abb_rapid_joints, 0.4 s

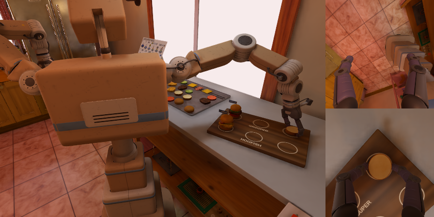R joints 149 72 64 77 55 4 -65, -95 -796 38, -3 -34 -94, -100 8 0, 50, tips 0 -33 146, 0 34 146. L joints -23 136 37 115 -74 39 -125, 330 369 210, 0 0 -100, 0 -100 0, 126, tips 0 75 146, 0 -74 147. Torso joints 480. Base. Camera -713 -129 572, 87 -9 -49, -13 -99 -5
T_ROB_R: MoveAbsJ [148.6,71.7,64.2,76.7,55.1,3.7,-64.7], vmax, fine, tool0;
T_ROB_R: g_MoveTo 50.4;
T_ROB_R: Set_thumb [0.0,-33.1,145.7];
T_ROB_R: Set_index [0.0,33.9,146.1];
T_ROB_L: MoveAbsJ [-22.7,136.3,37.5,114.6,-73.5,38.6,-124.7], vmax, fine, tool0;
T_ROB_L: g_MoveTo 126.1;
T_ROB_L: Set_thumb [0.0,74.5,146.0];
T_ROB_L: Set_index [0.0,-74.1,146.5];
Set_torso [480.0];
Set_base [0.0,0.0,0.0];

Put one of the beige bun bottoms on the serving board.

T_ROB_R: MoveAbsJ [148.6,71.7,64.3,76.5,55.0,3.8,-64.6], vmax, fine, tool0;
T_ROB_R: g_MoveTo 51.3;
T_ROB_R: Set_thumb [0.0,-34.6,145.7];
T_ROB_R: Set_index [0.0,34.8,146.5];
